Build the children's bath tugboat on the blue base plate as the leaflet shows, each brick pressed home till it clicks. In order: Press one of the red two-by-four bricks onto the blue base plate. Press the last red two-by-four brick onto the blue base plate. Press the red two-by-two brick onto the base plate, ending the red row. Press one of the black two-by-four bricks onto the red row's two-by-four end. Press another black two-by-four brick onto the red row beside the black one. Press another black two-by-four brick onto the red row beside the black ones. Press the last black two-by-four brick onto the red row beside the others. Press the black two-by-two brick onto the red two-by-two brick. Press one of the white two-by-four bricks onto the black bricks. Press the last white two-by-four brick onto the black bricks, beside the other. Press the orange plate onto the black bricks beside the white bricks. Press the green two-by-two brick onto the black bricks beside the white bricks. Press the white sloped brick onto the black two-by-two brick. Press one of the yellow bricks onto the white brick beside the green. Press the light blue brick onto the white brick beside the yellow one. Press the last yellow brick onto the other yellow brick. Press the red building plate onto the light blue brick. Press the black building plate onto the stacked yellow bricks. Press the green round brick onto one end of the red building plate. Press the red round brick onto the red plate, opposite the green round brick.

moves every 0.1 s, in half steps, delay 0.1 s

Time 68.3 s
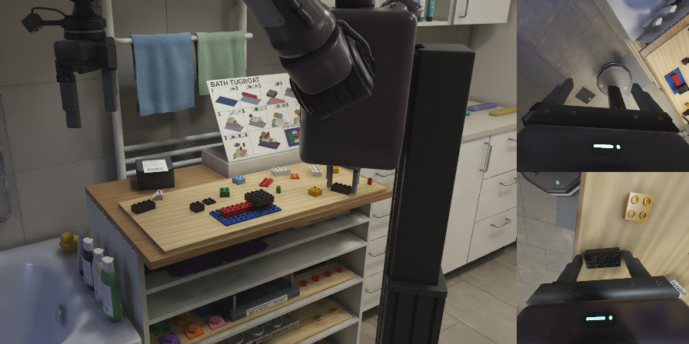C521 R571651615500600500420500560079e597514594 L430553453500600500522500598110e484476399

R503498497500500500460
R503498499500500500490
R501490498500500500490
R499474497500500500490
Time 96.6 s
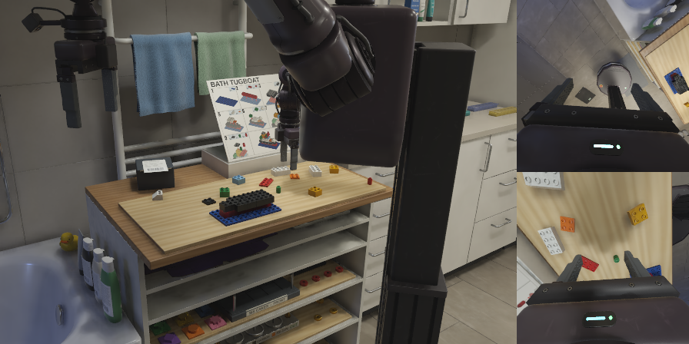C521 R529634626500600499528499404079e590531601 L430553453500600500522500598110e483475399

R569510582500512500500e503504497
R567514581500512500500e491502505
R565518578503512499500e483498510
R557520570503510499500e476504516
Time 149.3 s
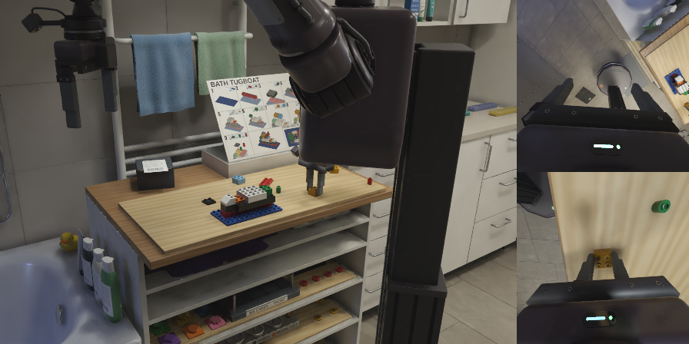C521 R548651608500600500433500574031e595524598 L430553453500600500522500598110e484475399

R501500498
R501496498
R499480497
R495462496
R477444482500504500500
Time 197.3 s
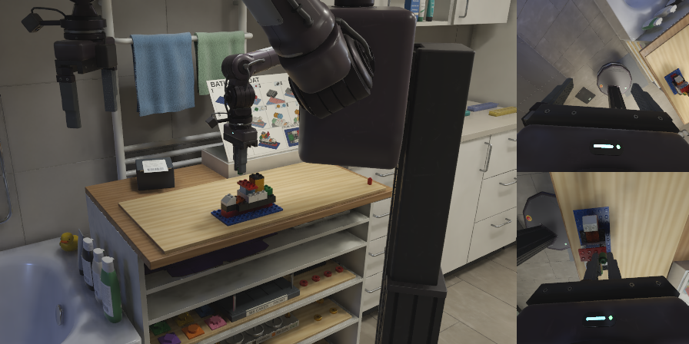C521 R489624578500600500445500583014e550534612 L430553453500600500522500598110e484475399

R502520501
R503512499
R502506496
R503504497
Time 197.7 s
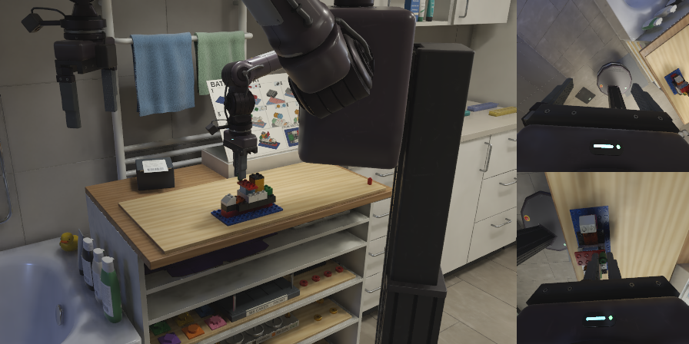C521 R489628578500600500445500583014e550535612 L430553453500600500522500598110e484475399

R505502498
R503500497
R501500494
R502500494
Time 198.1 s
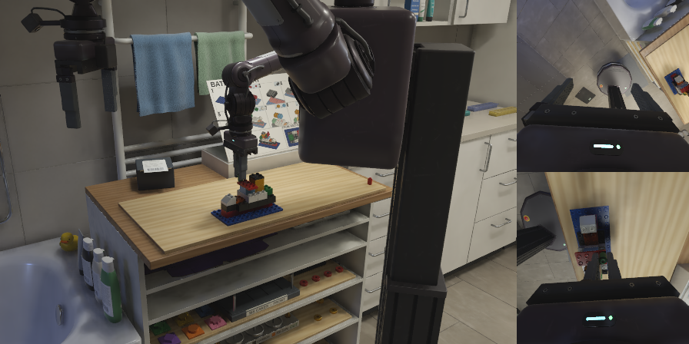C521 R489628578500600500445500583014e550535612 L430553453500600500522500598110e484475399

R507500499
R504500495
R501500494
R502504496
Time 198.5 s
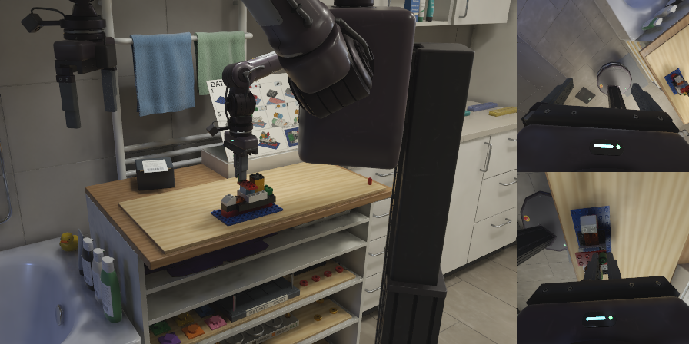C521 R489628578500600500445500583014e550535612 L430553453500600500522500598110e484475399

R503508499
R504508500
R504508500
R503504499
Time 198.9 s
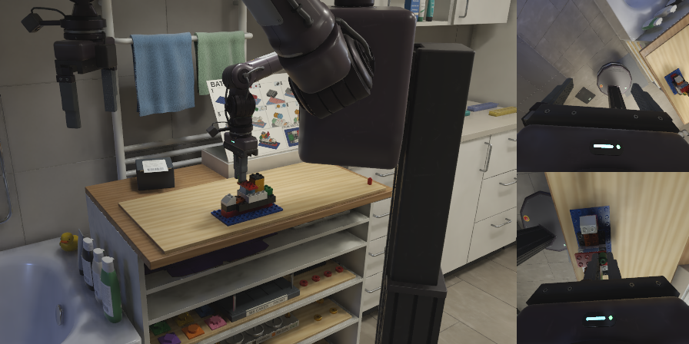C521 R489629578500600500445500583014e550535612 L430553453500600500522500598110e484475399

R503500499
hold
hold
hold
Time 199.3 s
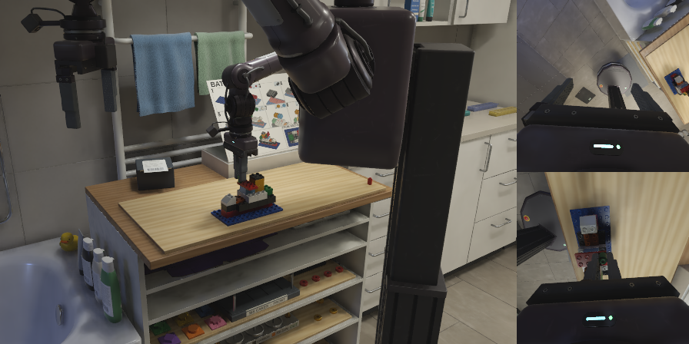C521 R489629578500600500445500583014e549535612 L430553453500600500522500598110e484475399

R503500499500500500516
hold
hold
hold
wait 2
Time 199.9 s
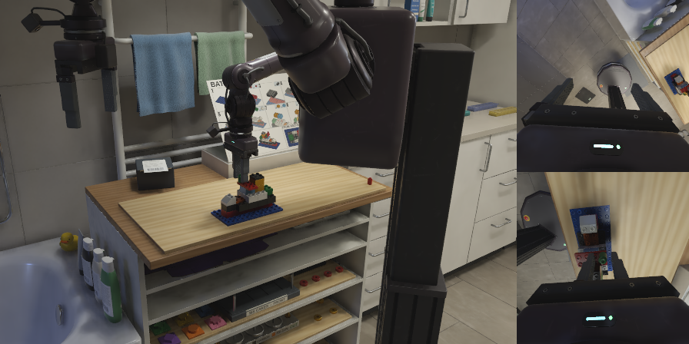C521 R489629578500600500445500583030e550535612 L430553453500600500522500598110e484475399

R501494498
R501480498
R506466501
R529458513
R554458526
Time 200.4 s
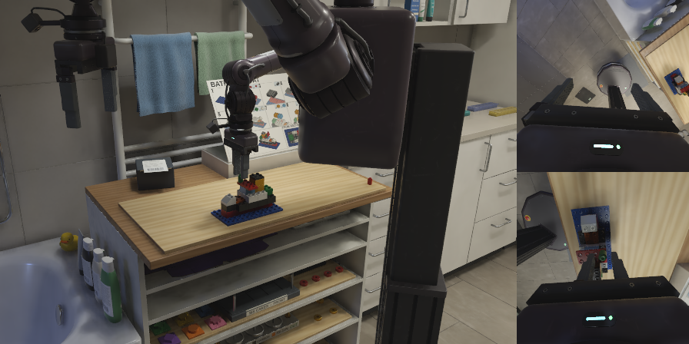C521 R490626578500600500444500583030e551534612 L430553453500600500522500598110e484475399

R578472536
R593486542
R598496546e611484469
R594500545
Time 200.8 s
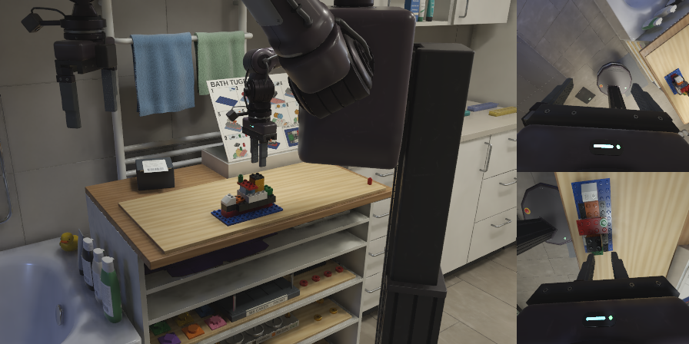C521 R505619586500600500445500583030e571529609 L430553453500600500522500598110e484475399

R592504544
R592506544
R594508545
R594508545
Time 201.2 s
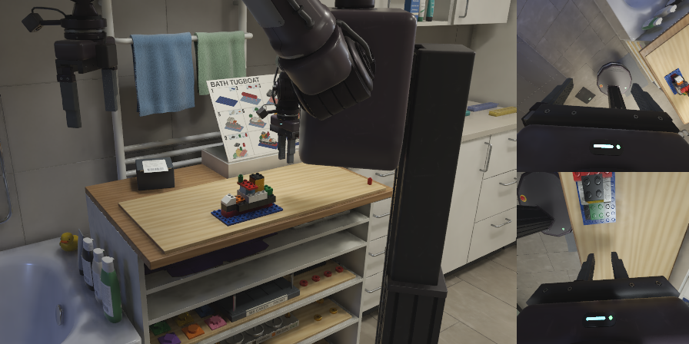C521 R525620596500600500444500583030e594524598 L430553453500600500522500598110e484476399

R596510546
R596512546
R592514544e540482452
R592516544e533488458
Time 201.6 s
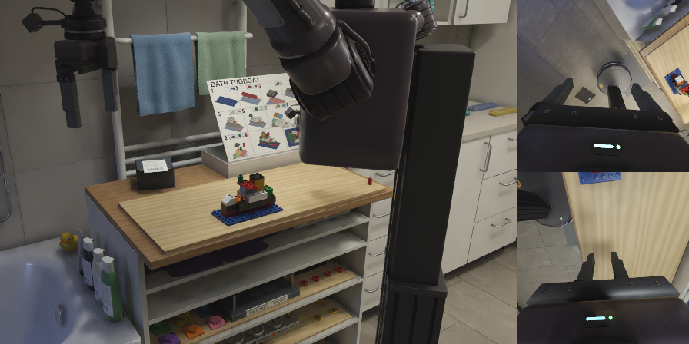C521 R544623605500600500445500583030e607517585 L430553453500600500522500598110e484476399

R592518544e523488466
R592518544e516490474
R590520543e503480488
R592524544e490472502
